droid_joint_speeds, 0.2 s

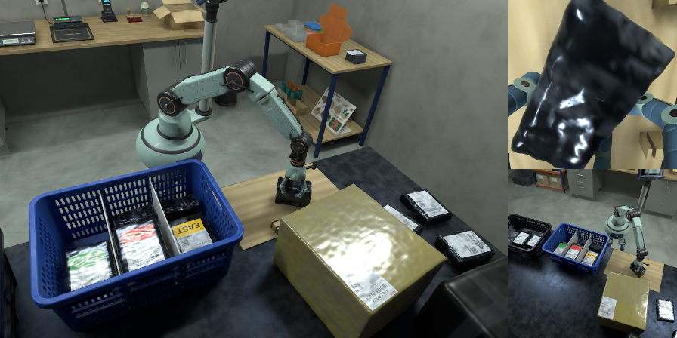R joints -19 45 81 -4 47 74, 542 195 90, 0 -1 -100, 62 -78 1, 71, tips 0 -63 146, 22 27 144, -20 27 143. Torso joints 283. Base. Camera 1164 -757 1104, -52 58 -63, 70 71 8

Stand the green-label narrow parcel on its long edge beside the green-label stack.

[0.00, 0.00, 0.00, 0.00, 0.01, 0.00, 0.60, 0.000, 0.000, 0.000, 0.000, 0.000, 0.000, -0.004, -0.006, 0.001, 0.000, 0.000, 0.000, 0.00]
